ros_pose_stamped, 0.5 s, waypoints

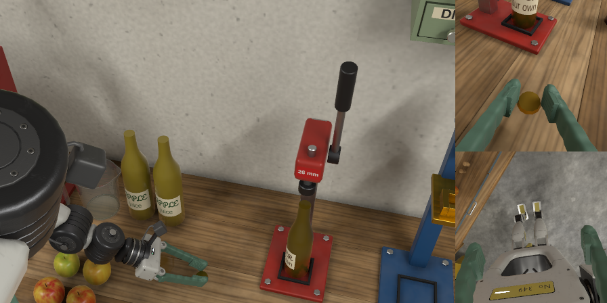R 347 -74 750, 0 0 -100, 0 -100 0, 124. L 703 310 70, 76 -39 -53, -46 -89 0, 29. Camera 386 -391 1183, 36 64 -68, 87 -50 -1
right_pose: {position: {x: 0.3470, y: -0.0744, z: 0.7498}, orientation: {x: -1.000, y: 0.000, z: -0.001, w: 0.001}}
right_gripper: {position: 0.1240}
left_pose: {position: {x: 0.7032, y: 0.3101, z: 0.0698}, orientation: {x: 0.850, y: -0.205, z: 0.472, w: 0.113}}
left_gripper: {position: 0.0288}

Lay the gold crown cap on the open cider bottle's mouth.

right_pose: {position: {x: 0.3474, y: -0.0746, z: 0.7497}, orientation: {x: -1.000, y: 0.000, z: -0.001, w: 0.001}}
left_pose: {position: {x: 0.7963, y: 0.2528, z: 0.2272}, orientation: {x: 0.873, y: -0.049, z: 0.484, w: 0.028}}
left_gripper: {position: 0.0000}
